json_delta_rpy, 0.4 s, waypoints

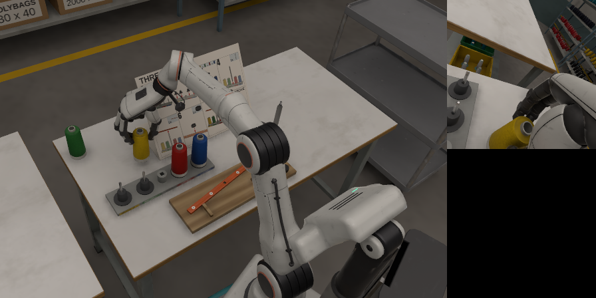R 681 -128 893, 0 0 -100, 69 72 0, 41, tips 21 33 176, 34 96 178, 8 96 178, -14 58 81, -31 59 73. Base. Camera -15 523 1890, 34 -58 -74, -81 -58 8

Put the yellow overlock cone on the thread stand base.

{"arm": {"position": {"x": -18.9, "y": 45.1, "z": 54.9}, "rotation": {"roll": 0.4, "pitch": -0.1, "yaw": -22.2}, "grip": 0.19, "thumb": {"thumb_x": 1.2, "thumb_y": 17.3, "thumb_z": -4.0}, "index": {"index_x": -1.0, "index_y": -8.9, "index_z": -2.0}, "middle": {"middle_x": -0.3, "middle_y": -9.0, "middle_z": -2.9}, "ring": {"ring_x": -1.0, "ring_y": 2.0, "ring_z": -1.7}, "little": {"little_x": 0.0, "little_y": 0.9, "little_z": -1.8}}, "base": {"forward": 0.0, "left": -0.2, "turn_left": 0.0}}
